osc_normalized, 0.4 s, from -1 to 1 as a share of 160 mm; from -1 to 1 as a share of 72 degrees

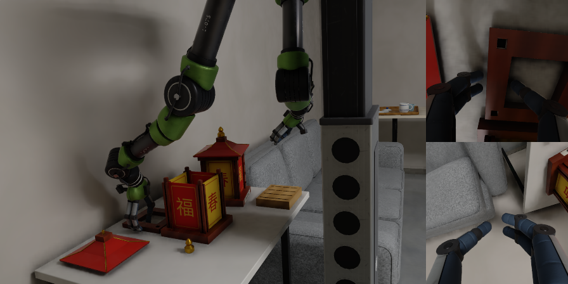R 248 -485 978, 65 -2 -76, 20 97 15, 16, tips 0 -17 145, 12 16 147, -12 16 147. L 523 128 821, 0 0 -100, -1 -100 0, 42, tips 0 30 146, 12 -29 147, -12 -29 147. Base. Camera -239 1009 1299, 46 -86 -19, -89 -46 -8

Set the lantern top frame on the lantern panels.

[0.000, 0.000, 0.000, 0.000, 0.000, 0.000, 0.75, 0.000, 0.000, 0.000, 0.000, 0.000, 0.000, 0.000, 0.000, 0.000, 0.002, 0.003, -0.017, 0.000, 0.000, 0.000, 0.32, 0.000, 0.000, 0.000, 0.000, 0.000, 0.000, 0.000, 0.000, 0.000, 0.000, 0.000, 0.000]
